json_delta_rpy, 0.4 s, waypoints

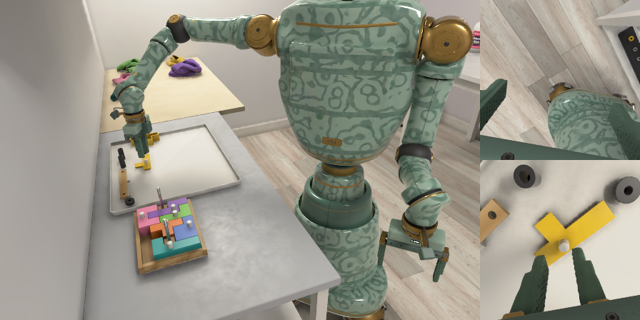R 320 -611 822, 0 0 -100, -95 -30 0, 27. L 401 254 710, 0 0 -100, 0 -100 0, 110. Base. Camera 1073 196 1373, -75 -42 -51, -45 89 -7

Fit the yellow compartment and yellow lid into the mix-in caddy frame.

{"right": {"position": {"x": -3.7, "y": -4.3, "z": -2.6}, "rotation": {"roll": -0.2, "pitch": 0.2, "yaw": -1.0}}, "left": {"position": {"x": 0.1, "y": 0.1, "z": -0.1}}, "base": {"forward": 0.1, "left": -0.1, "turn_left": 0.0}}
